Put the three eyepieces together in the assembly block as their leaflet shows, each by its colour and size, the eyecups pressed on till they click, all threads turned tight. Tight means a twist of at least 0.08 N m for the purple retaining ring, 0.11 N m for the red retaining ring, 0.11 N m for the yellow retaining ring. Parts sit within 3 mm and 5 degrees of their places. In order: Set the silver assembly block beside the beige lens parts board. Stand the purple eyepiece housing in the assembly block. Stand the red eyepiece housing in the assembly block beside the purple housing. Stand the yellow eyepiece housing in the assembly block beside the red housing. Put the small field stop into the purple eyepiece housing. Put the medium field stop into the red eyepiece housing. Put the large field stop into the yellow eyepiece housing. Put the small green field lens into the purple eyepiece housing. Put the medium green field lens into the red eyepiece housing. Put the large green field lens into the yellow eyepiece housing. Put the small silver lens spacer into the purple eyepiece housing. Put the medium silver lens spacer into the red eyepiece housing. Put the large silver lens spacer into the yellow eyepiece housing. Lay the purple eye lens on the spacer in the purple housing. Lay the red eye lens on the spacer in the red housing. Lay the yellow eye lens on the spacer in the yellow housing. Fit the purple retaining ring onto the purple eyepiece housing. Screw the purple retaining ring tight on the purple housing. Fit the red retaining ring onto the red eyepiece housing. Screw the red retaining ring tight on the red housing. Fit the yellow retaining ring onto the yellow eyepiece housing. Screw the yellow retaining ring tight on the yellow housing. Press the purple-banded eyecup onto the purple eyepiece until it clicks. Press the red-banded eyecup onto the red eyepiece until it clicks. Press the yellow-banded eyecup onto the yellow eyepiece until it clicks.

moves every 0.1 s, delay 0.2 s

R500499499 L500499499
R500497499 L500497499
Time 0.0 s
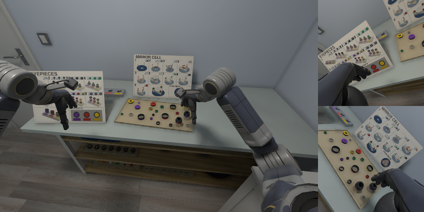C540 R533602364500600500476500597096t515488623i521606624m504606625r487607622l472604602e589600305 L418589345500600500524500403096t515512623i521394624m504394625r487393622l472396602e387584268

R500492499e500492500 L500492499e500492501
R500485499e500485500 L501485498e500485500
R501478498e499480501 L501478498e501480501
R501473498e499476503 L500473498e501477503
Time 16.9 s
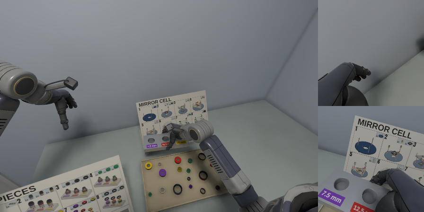C540 R515642357461592496488500599073t516504625i523592626m505592625r490543556l478542551e577631273 L418589345500600500524500403096t515512623i521394624m504394625r487393622l472396602e387584267

R546503505500508500500t504552488e505501488
R546504505500509500500e505500490
R546503506500509500500e505499492
R546503506500509499500e506498495
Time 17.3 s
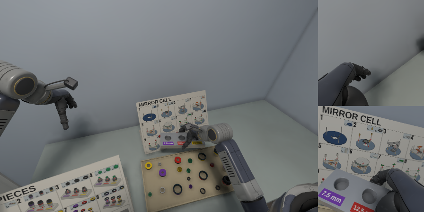C540 R535645361461592501501500600073t516504625i523592626m505592625r490543556l478542551e578632266 L418589345500600500524500403096t515512623i521394624m504394625r487393622l472396602e387584267

R546503506500509499500e507498496
R547503506500508500500e508497498
R546502505500508500500e509496499
R546502505500509500500e510496500
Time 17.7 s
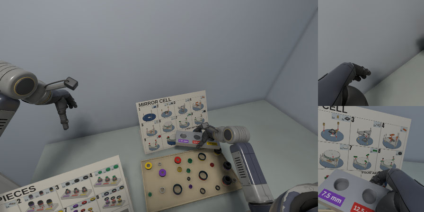C540 R556648364461592506515500599073t515504625i523592626m505592625r490543556l478542551e580632263 L418589345500600500524500403096t515512623i521394624m504394625r487393622l472396602e387584267

R544502504500510500500e508496500
R542502501500512499500e505498498
R536500499501514499500e502500497
R529498496500515500500e499501496
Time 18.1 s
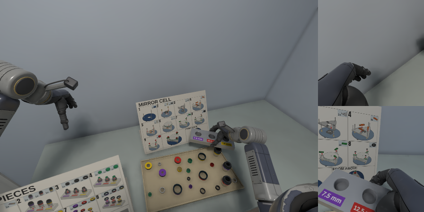C540 R576651367462592511529500596073t515504625i523592626m505592625r490543556l478542551e582631262 L418589345500600500524500403096t515512623i521394624m504394625r487393622l472396602e387584267

R523497494500515500500e496502496
R520497493500514499500e495503496
R518497493500514499500e494503496
R517496493501514500500e494503497
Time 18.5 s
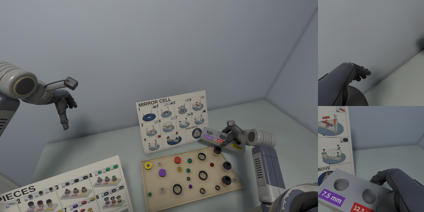C540 R589652366466592519550500587073t515504625i523592626m505592625r490543556l478542551e581632260 L418589345500600500524500403096t515512623i521394624m504394625r487393622l472396602e387584267

R516496492501514500500e494503497
R514497491500514500500e494503498
R513496491500514500500e494503499
R512496491500514500500e495502499
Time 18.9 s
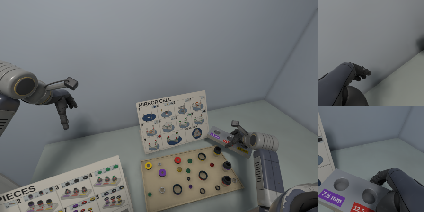C540 R596652364471592526567500574073t515504625i523592626m505592625r490543556l478542551e577634258 L418589345500600500524500403096t515512623i521394624m504394625r487393622l472396602e387584267

R512496491500514499500e496502500
R513498491500514499500e495502500
R512500491500514500500e496502501
R512500491500514500500e496501501
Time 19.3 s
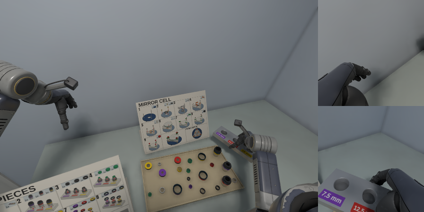C540 R602653361478592532581500558073t515504625i523592626m505592625r490543556l478542551e574635258 L418589345500600500524500403096t515512623i521394624m504394625r487393622l472396602e387584267

R512503491500514500500e496501501
R512506491500515500500e496501500
R511513492500514500500t504551488i500472498
R510521493500512500500
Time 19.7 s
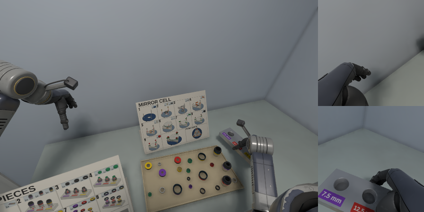C540 R609655358485592536592500539073t515504625i523592626m505592625r490543556l478542551e571636257 L418589345500600500524500403096t515512623i521394624m504394625r487393622l472396602e387584267

R507526494500509500500
R503524496
R501520497500501499500
R500514497
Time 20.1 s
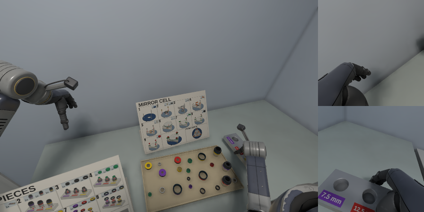C540 R613666356491592538597500523073t514504625i524592626m506592625r490543556l478542551e567637256 L418589345500600500524500403096t515512623i521394624m504394625r487393622l472396602e387584267

R499508498
R499504498
R500503498
R500502498
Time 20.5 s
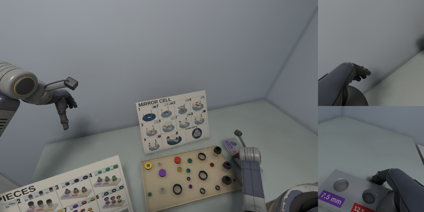C540 R613674356491592537597500523073t514504625i524592626m506592625r490543556l478542551e566638256 L418589345500600500524500403096t515512623i521394624m504394625r487393622l472396602e387584267

R500500498t506552488
hold
hold
R499500499t503527498i499486500m500486499
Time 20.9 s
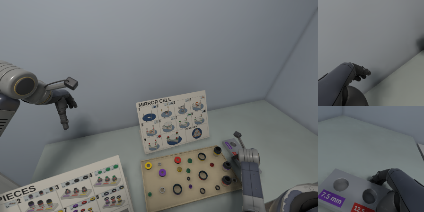C540 R613675356491592538597500523073t514504625i524592626m506592625r490543556l478542551e566638256 L418589345500600500524500403096t515512623i521394624m504394625r487393622l472396602e387584268

Rt499500500i500499500m500500501
R498499499t499499500i500502500m500502500
R499498499t499498500i500503500m500503500
R499493499499500500500t500497500i500503501m500503500
R499487499496500499500t500491499i500507500m500507500r500499502l500499501
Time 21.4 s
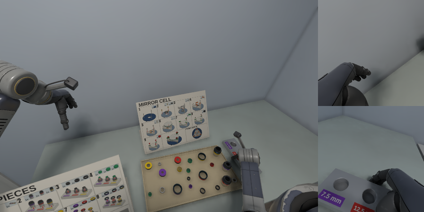C540 R613675357491592538597500523079t514501625i524594626m506595626r490543556l478542551e566638256 L418589345500600500524500403096t515512623i521394624m504394625r487393622l472396602e387584268

R499480500491500498500t501489499i500509499m500509500r500496504l501498505e521494512
R500475501487500497500t501492499i500505499m500506499r500499505l500498503e529489519
R501472501485500497500r500499503l501498505
R499472502484500497500r500501504l501499504
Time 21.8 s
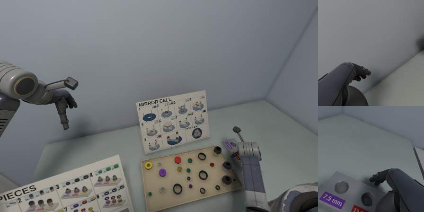C540 R613667357494596526597499523096t515490624i524603625m506603626r490541559l478540554e574635261 L418589345500600500524500403096t515512623i521394624m504394625r487393622l472396602e387584268

R499474502484500497500r500500504l501499504
R499477501485500497500l500500502
R499485500490500498500r500500502l500500502
Rr500500502
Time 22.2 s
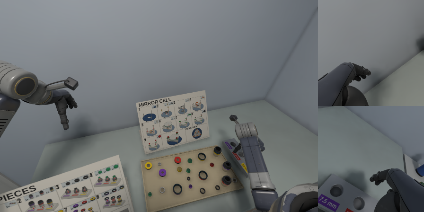C540 R613656357499600503597500523096t515490624i524603625m506603625r490541564l479539559e583628273 L418589345500600500524500403096t515512623i521394624m504394625r487393622l472396602e387584268

hold
Rr500499501
hold
hold
